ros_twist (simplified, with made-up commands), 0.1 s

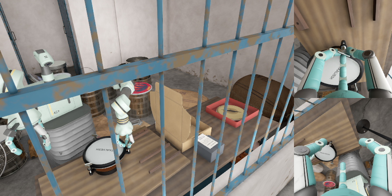R 560 -277 405, 0 1 -100, -94 -34 -1, 91, tips 0 -54 146, 47 27 147, -47 26 147. L 584 99 147, 0 0 -100, 100 5 0, 12, tips 0 18 147, 9 -9 144, -11 -7 144. Base. Camera 1201 -371 822, -61 65 -46, 75 66 -6

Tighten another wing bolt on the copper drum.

right_twist: {linear: {x: 0.000, y: 0.000, z: 0.000}, angular: {x: 0.00, y: 0.00, z: 0.00}}
right_gripper: {position: 0.092}
right_thumb: {thumb_x: 0.000, thumb_y: 0.000, thumb_z: 0.000}
right_index: {index_x: 0.000, index_y: 0.000, index_z: 0.000}
right_middle: {middle_x: 0.000, middle_y: 0.000, middle_z: 0.000}
left_twist: {linear: {x: -0.004, y: 0.001, z: -0.002}, angular: {x: 0.00, y: 0.00, z: -0.72}}
left_gripper: {position: 0.000}
left_thumb: {thumb_x: 0.000, thumb_y: 0.009, thumb_z: 0.003}
left_index: {index_x: 0.000, index_y: 0.000, index_z: 0.000}
left_middle: {middle_x: -0.011, middle_y: -0.004, middle_z: 0.005}
cmd_vel: {linear: {x: 0.000, y: 0.000}, angular: {z: 0.00}}
